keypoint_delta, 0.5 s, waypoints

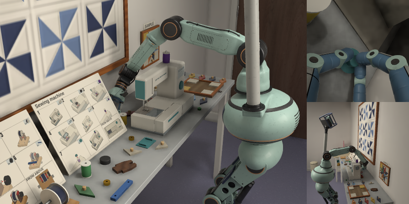R -227 787 1672, -39 68 -62, -91 -37 17, 8, tips 0 -16 146, 5 3 141, -11 10 146. Base. Camera 817, 0 39 92, 100 0 0

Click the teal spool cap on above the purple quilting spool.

R501477500491498501506503499t500508497i499500500m506488495 B500500500
